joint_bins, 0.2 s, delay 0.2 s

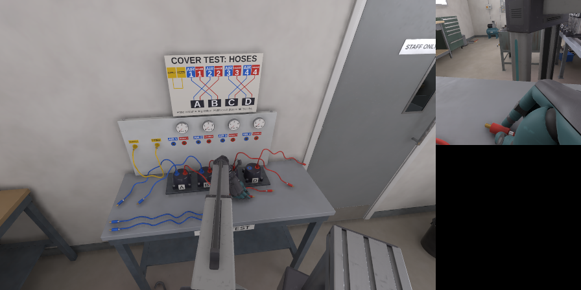R joints 67 74 252 142 113 9, 148 -614 863, -59 -30 -75, -44 90 0, 0, tips 17 38 121, 17 59 122, 7 33 70, -8 29 66, -17 29 62. Torso joints 699. Base. Head -64 35. Camera -9 90 1696, 35 -74 -58, -90 -43 0

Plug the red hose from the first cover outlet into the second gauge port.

128 130 125 127 129 128 0 128 128 128 128 128 128 128 128 128 128 128 128 128 128 128 128 128 128 128 128 128
